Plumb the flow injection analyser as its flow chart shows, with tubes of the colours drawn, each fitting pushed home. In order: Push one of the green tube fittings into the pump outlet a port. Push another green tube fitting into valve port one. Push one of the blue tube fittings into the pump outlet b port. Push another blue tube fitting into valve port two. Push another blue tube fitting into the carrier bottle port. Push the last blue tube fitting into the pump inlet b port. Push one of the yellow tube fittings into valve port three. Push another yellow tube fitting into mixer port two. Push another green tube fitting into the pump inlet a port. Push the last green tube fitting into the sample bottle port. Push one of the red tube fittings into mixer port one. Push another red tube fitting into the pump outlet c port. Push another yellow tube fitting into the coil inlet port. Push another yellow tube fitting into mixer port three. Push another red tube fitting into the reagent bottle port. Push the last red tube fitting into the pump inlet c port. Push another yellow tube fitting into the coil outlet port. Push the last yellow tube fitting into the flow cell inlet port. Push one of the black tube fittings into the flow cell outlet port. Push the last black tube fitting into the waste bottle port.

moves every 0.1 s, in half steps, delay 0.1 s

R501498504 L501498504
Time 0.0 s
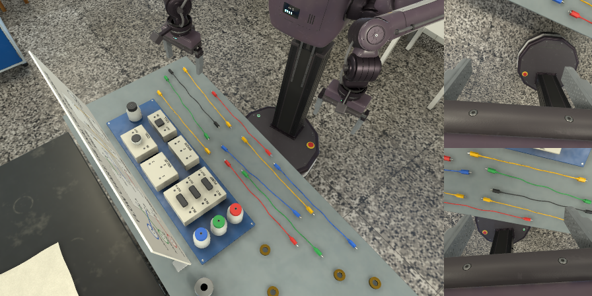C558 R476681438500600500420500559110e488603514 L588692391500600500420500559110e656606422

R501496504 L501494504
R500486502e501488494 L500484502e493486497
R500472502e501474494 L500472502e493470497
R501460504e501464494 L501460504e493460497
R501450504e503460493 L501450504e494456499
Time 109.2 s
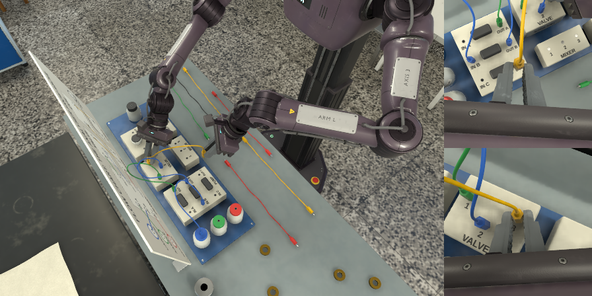C558 R442745386475577442408500540012e495668491 L493710374447584495490500599011e600647350

hold
hold
hold
R503500504500500500510 L501498506
R501500504502500500508 L497500507
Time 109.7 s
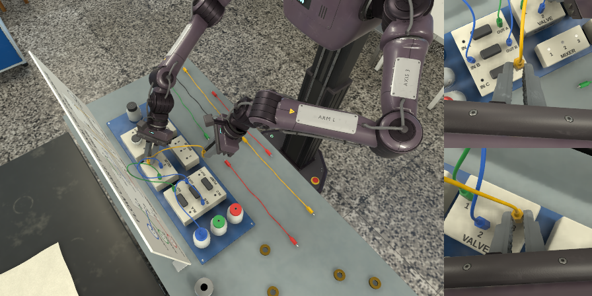C558 R442745386475577442408500540012e495668491 L493710374447584495490500599011e600647350

L495502507
L495502509
L495502509
R503494504 L497502509
R508470515 L497500507
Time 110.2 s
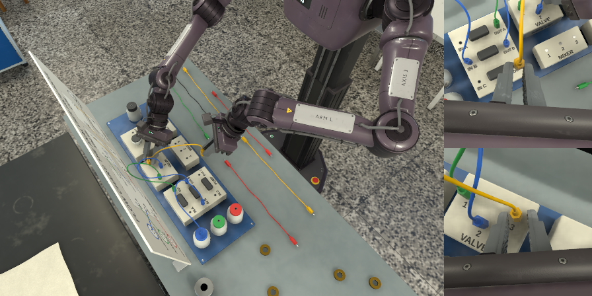C558 R441746387475578443408500540020e494668491 L492710376447584495490500599011e599647350

R515444530 L497500509
R516418538 L490504516
R516398536500500500503 L482510527
R511386529 L461520547498498500500
R504386526 L441530564
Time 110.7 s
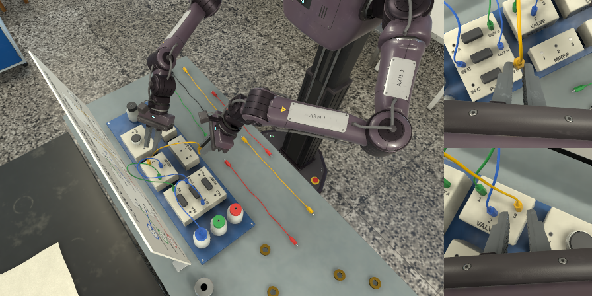C558 R444732392475578443408500540020e491668505 L489712378447584495490499599011e595649352

R497418555e481476548 L431538576e415522550
R495456594 L433544576e420520555
R495482610 L447552563e439520550
R498492604 L469560544
R502496587 L487562520
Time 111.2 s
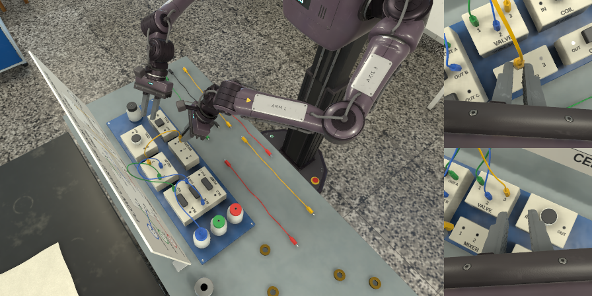C558 R444710412474578443409500540023e489662523 L472724397447585494489500599011e576655365

R501498567 L499558504
R500500549 L503548495
R501500534 L505534495
R501498520 L504518497500500500500
R501498508
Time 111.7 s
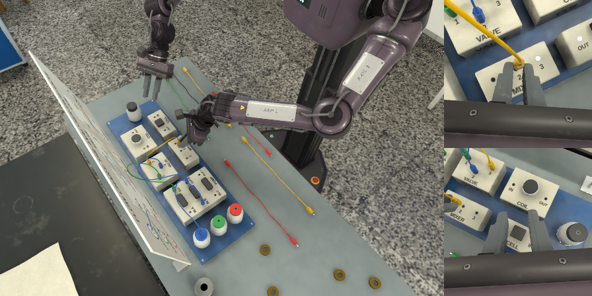C558 R444710429475578443408500540023e491658539 L470738400447584494489500599011e574660370

hold
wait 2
R504498499
R506498499 L504496499
R506498499 L506496499
hold
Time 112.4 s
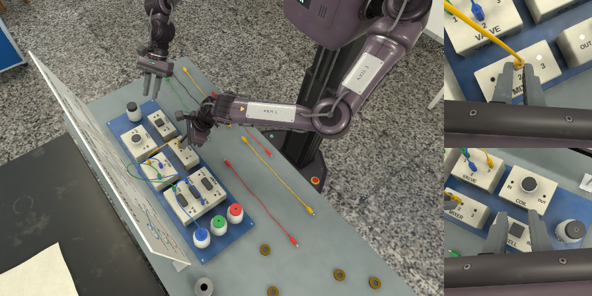C558 R444710430475578443408500540023e492658539 L470739400447585494489500599011e574660370

R504498499
hold
hold
L504508499
L506516497
L506522499
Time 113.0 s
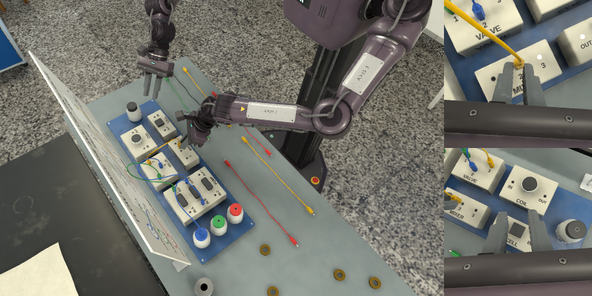C558 R444710430475578443408500540023e492658539 L470740400447585494489500599011e574660370

L504526499
L506526499
L510530498
L510530498
hold
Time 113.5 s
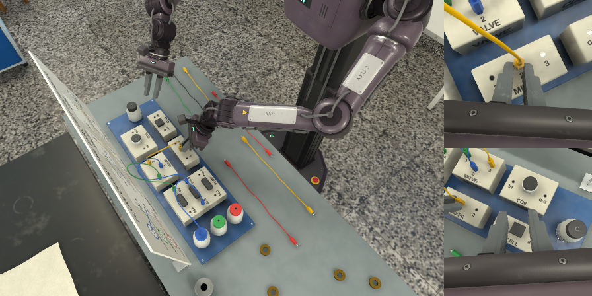C558 R444710430475578443408500540023e492658539 L470744400445583494489500599011e575662371

L506512499e487496506
L504504499
L502502500
hold
hold
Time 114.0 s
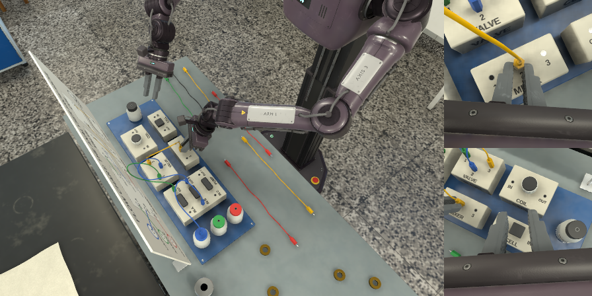C558 R444710430475578443408500540023e492658539 L470745399446584494489500599011e574661371

hold
L502498500500500500500
hold
hold
hold
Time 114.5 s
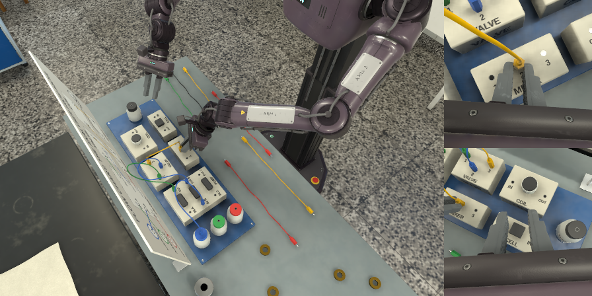C558 R444710430475578443408500540023e492658539 L470745399447584494489500599011e574661371

R501500506509492505500 L502500500500500500510
R498504512518486511500
R496508515527480518500 L504502499
R495510517532476521500
R493510521536472525500
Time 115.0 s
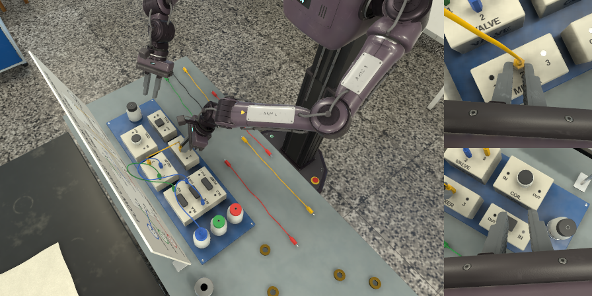C558 R443712433474583450405488530023e490657537 L470745399447584494489500599018e574661371

R494512525541470528500 L504492499
R494510525543468528500 L516468501
R494510525543468528500 L529440503
R494510523541470526500 L535412502
R494512523542470524500 L535392502500500500525e515470467
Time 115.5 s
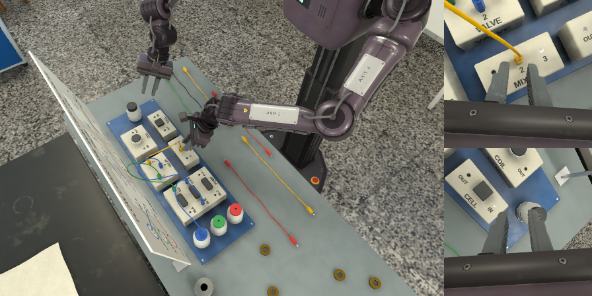C558 R440715439463589474409460493023e485654530 L473739400447584494489500599021e577660368

R493510521546470521500 L532382499e507464470
R493510521547470517500 L536390494
R493508519547470515500 L569442487
R495508519547472515500 L604496481
R499506516545474513500 L618522481
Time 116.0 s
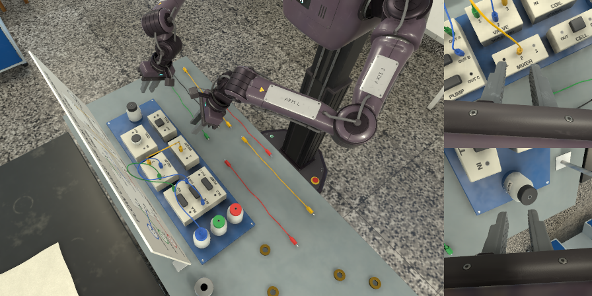C558 R437719445451587500425458449023e482653520 L484713399446584494489500599035e584654359

R500506514542474511500e483468446 L613526482
R498508514540474512500e472438442 L611528482
R493506517541476514500e475430433 L616530479
R495506519538478512500e486444435 L617530481
R497504517534480511500e495460442 L609526483500500502500
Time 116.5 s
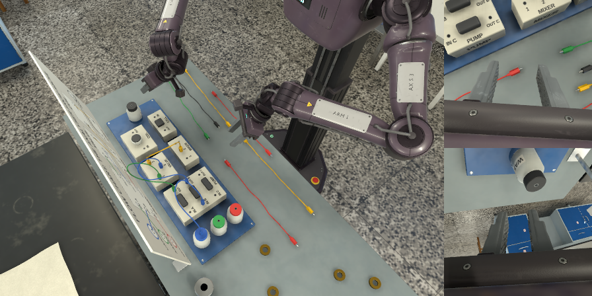C558 R436721449439576519446477419023e477642505 L516720393447584494489500599046e614652350

R499506516530484507500e500472449 L595522487
R498504514523486506500e503480457 L579518489
R498504511519488505500e503486467 L559514490
R497504509515490504500e505492471 L543512493
R499502506511494502500e505496479 L528508498
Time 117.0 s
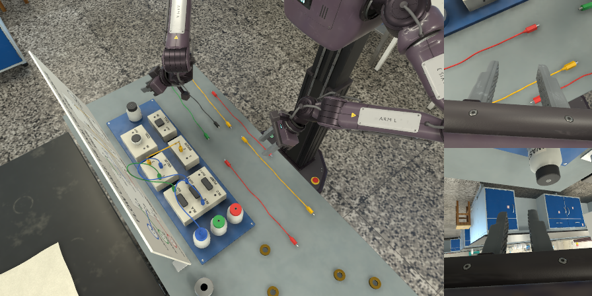C558 R435723453429565528461497408023e477634493 L540726389446584494489500599046e639642350

hold
hold
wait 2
R500498502
R501498504 L501500504
hold
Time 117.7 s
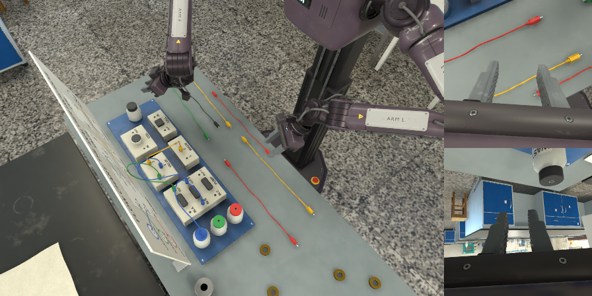C558 R434723453428563529463501407023e477634491 L543727388446584494489500599046e642640351

R501500504 L501500504
hold
hold
hold
B499503495
B498510482
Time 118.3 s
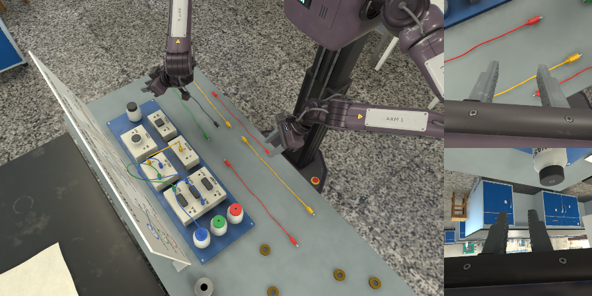C558 R434723453428563529463500407023e477634491 L543727388446584494489500599046e641640351

B497520465
B496529450
L506500497 B496535441
B495538436
B495538436
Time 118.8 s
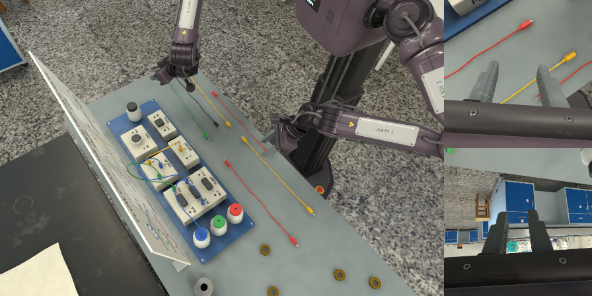C558 R442723471434563540448500414023e489634499 L539727388446584503506500600046e631640337

B496534441
B497527452
B498519466
B499509483
hold
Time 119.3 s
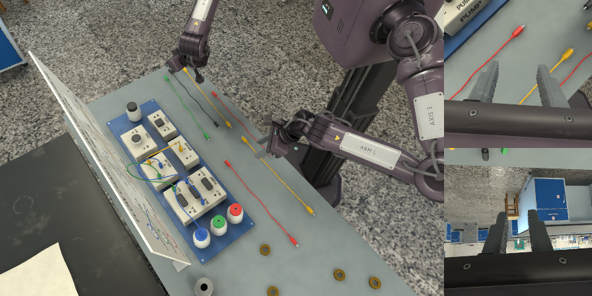C558 R454723486442563552434501425023e507634507 L534727388447584513524500597046e614640320

hold
hold
hold
hold
hold
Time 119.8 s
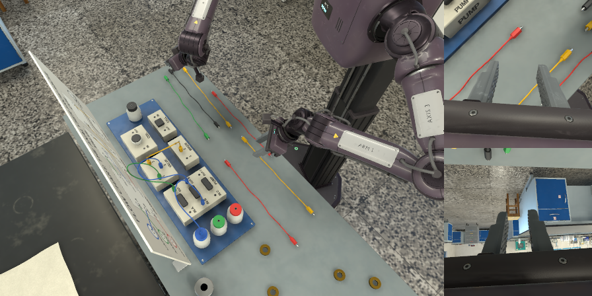C558 R454723487442563552434500425023e507634508 L534727389447584513524500597046e613640319

R502498502
hold
hold
R494526513500508500500
R485558523500516500500
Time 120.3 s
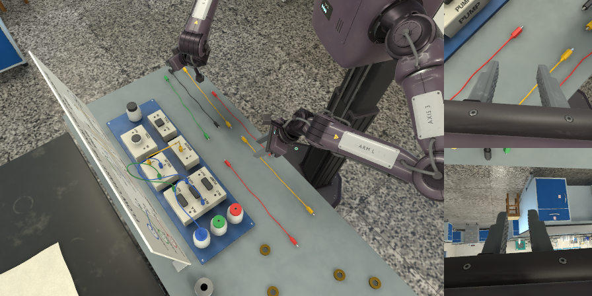C558 R454724487443563552433500426023e507634508 L534727389447584513524500597046e613640319

R479584532500522500500
R475594536498526502500
R479586534498524502500
R480574528498520500500
R485562523498516500500
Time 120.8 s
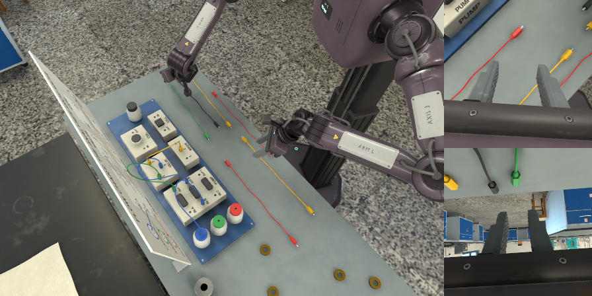C558 R447747496455563564418500442023e512649496 L534727389447584513524500597046e613640319

R489552518500510500500e548562434
R492542513500506502500e549554439
R498532512
R502520510500500500477
R503508508
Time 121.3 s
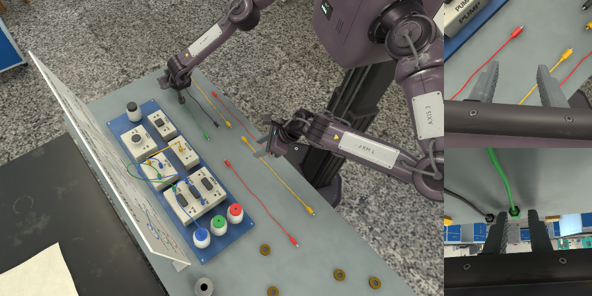C558 R444759499460563567414500449023e523663480 L534727388447584513524500597046e613640319

Re498500511
hold
hold
hold
hold
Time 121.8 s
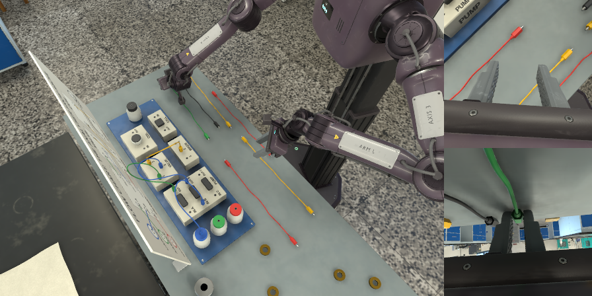C558 R444760499460562567414500449012e524664480 L534727388447584513524500597046e613640319

hold
R513474494498500498500e473478535
R519448483e452456565
R523424480496500499500e451444571
R524416474492500499500
R520420474480498503500
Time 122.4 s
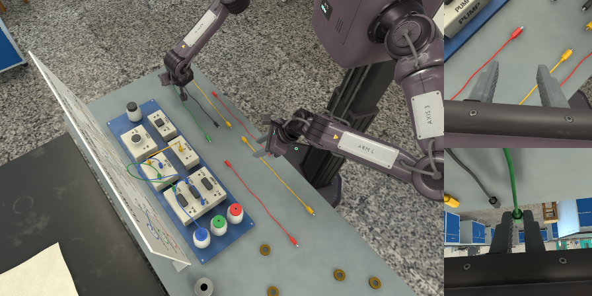C558 R447751496460564565415499448012e516656492 L534727389447584513524500597046e613640319

R515432479468496505500
R511438482460494504500
R511432478452492504500
R510418474446492505500
R511412470442490507500
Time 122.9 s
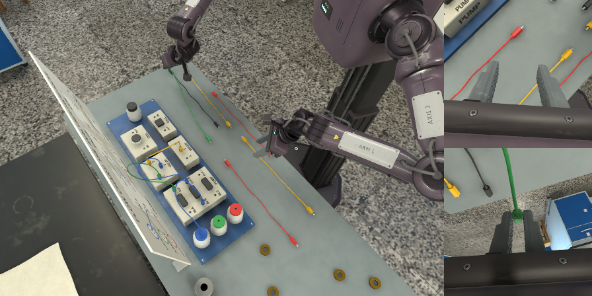C558 R451730488454581537418477447012e512642520 L534727389447584513524500597046e613640319

R515412465438488508500
R518420459438488508500
R521426452440490508500
R530432432446490507500
R540436408452490506500e527490532
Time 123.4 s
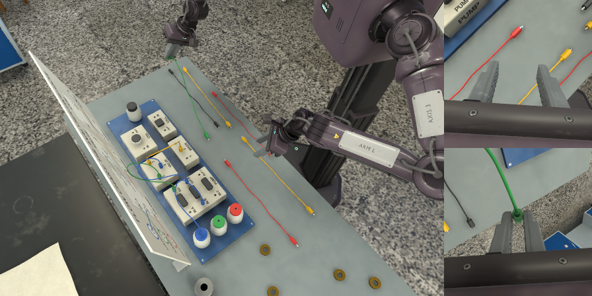C558 R455709477447583486425446462012e526632550 L534727389447584513524500597046e613640319

R548450393456492505500e510498511
R553462386460492504500e500508498 L500500500
R557470386462492506500e494518489 L484506515
R557470386462492506500e489522483 L459514535
R555472388462494504500 L434522557500502500500
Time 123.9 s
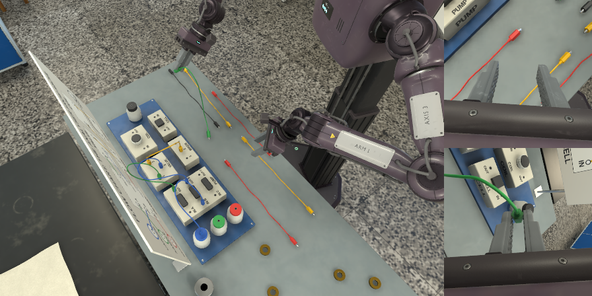C558 R467698450445570455430432478012e529632553 L532728390447584513524500597046e611642320

R554472392464494504500 L416526572
R546462408470494505500 L415528576500502500500
R535446430476494504500 L420526572500502500500
R522436460484496503500 L433522561500502500500e424538555
R514434486 L443516552
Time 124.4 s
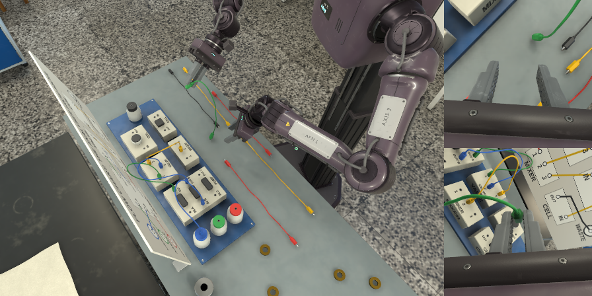C558 R479686422446551432434425497012e525639546 L509736410448584514526500597046e588660332

R506444501 L458512539500502500500
R502458502e492476499 L470508529
R502474500e493484497 L484504515
R502490498
hold
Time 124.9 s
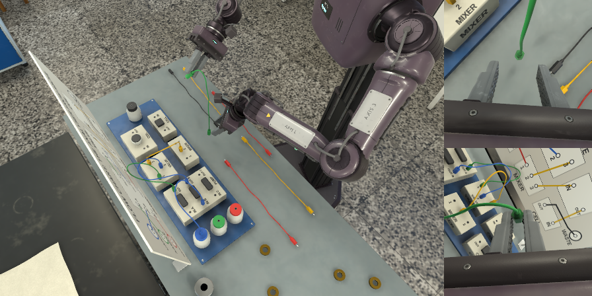C558 R480675422446549432434425498012e524635547 L499739418448584514527500596046e577664342

hold
hold
hold
hold
R502498498
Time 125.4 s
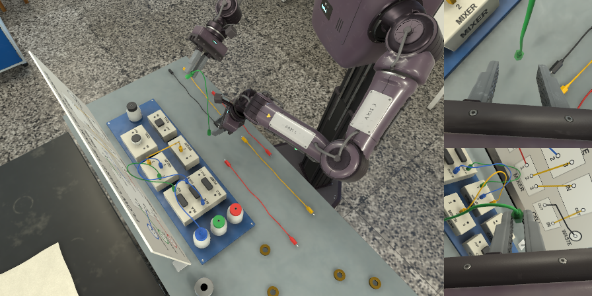C558 R480675422446549432434425498012e524635546 L499739418448584515527500596046e577664342

hold
hold
R504498499
hold
hold
hold
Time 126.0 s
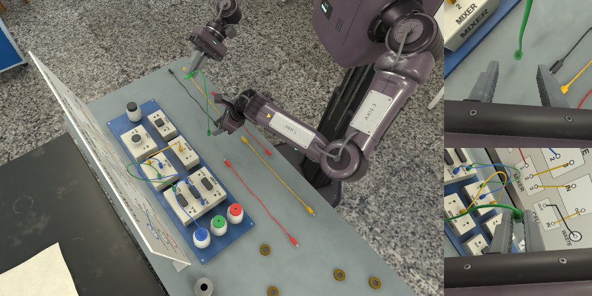C558 R480675421446549432434425498012e524635546 L499739418448584515527500596046e577664342

hold
L492516501
L481534505
L477540506
L479536505500500502460
L484530503498500502460
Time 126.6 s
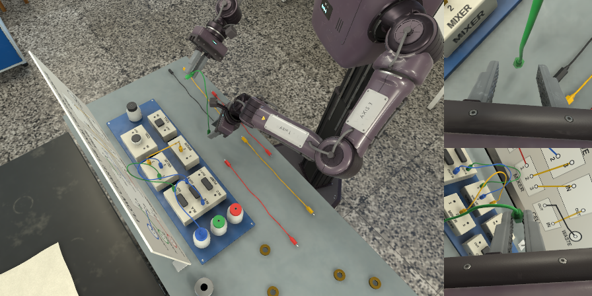C558 R480675421446550432434425498012e524635546 L495746419448584515527500596046e575666345

L490520502500500500460
L496510501
hold
L502498500500500500465
hold
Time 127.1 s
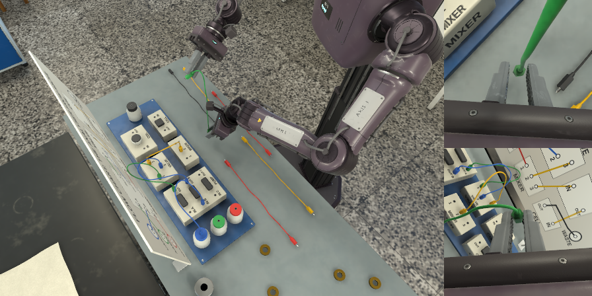C558 R480675421446549432434425498012e524635546 L493750420448584515527500596014e574668348

hold
hold
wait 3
R489510508495516493500 L504478499
R474522516487534484500 L504454499e496486488
R461532520480546479500 L502436498e494482487
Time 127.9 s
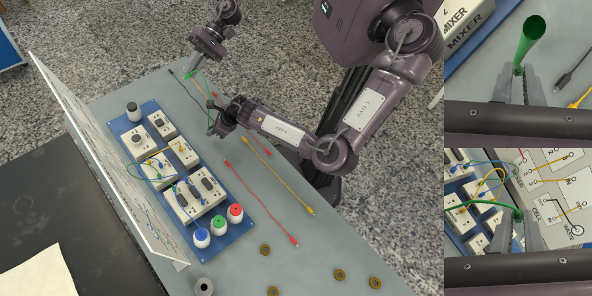C558 R478677423443550435431428505012e524636546 L493747420448584515527500596012e574668348

R450538526478556475500 L500424500e494484487
R446542531475562472500 L495414497e492484491
R444544531475564470500 L489408496e485482496
R444544531475566470500 L476412490e476480502
R444544531475566470500 L461420484e469478507
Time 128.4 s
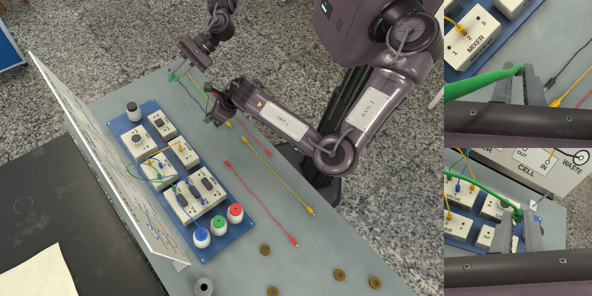C558 R463688430427555460433454559012e522644540 L491724419448584515527500596012e572663344

R444544531475564470500 L446436480500498500500e465478512
R446542531475562470500 L440452477e464478514
R452538528477558473500 L442466479
R457534525480552475500 L446472480498498502500
R465528522482544479500 L457478483
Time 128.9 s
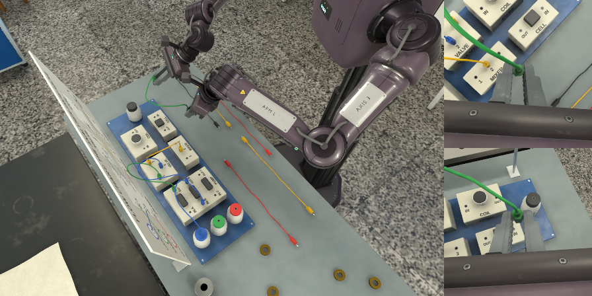C558 R448700439429570488471487595012e523659525 L475711413448584514526500597012e564657347

R473524519485536484500 L465482485
R480516513490528487500 L472486488
R487510510492520491500 L480488491
R495504505495510497500 L491492495
R498500502500504500500
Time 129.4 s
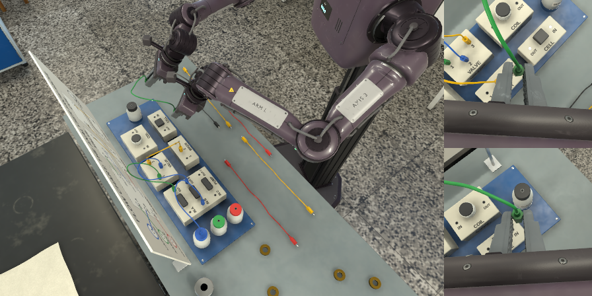C558 R441706443437578498497500600012e524667514 L467707410447584513525501597012e560654349

hold
R504496499
hold
B500501501
B499506509
B497514524
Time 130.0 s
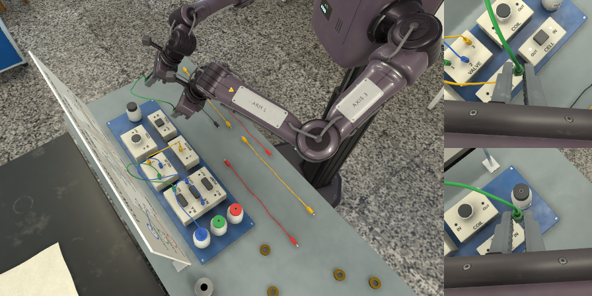C558 R441706443437578499499500600012e524667513 L466707410447584513525501597012e560654349

R505496493500500500500 B495524541
B494533554
B492538563
B491540566
B492539564
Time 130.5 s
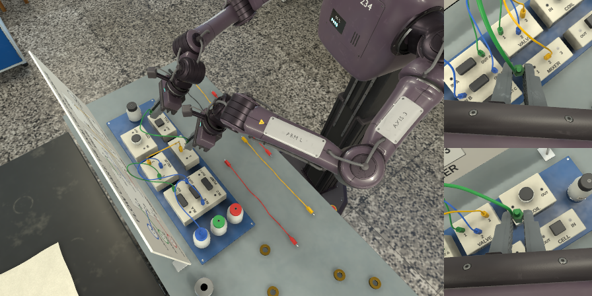C558 R451706402439578489482500598012e522667485 L482707374446584504509501600012e584654329

B493534557
L498498511500498500500 B494526545
B496517530
B499508513
hold
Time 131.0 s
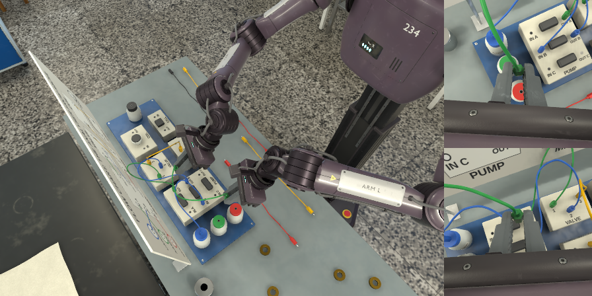C558 R473706356441578478464499593012e526667453 L509707335445583494489500599012e616654312

hold
L500498502
R508496499
hold
hold
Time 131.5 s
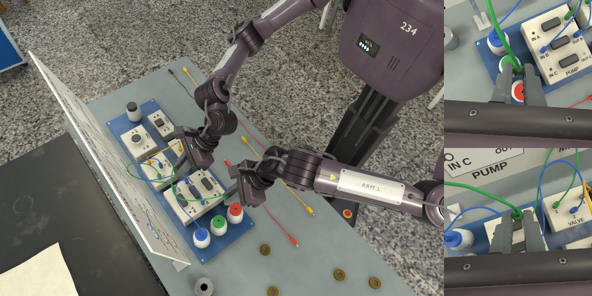C558 R472706357442578477463500593012e526667452 L508707335446584493488500599012e617654311

hold
hold
hold
hold
hold
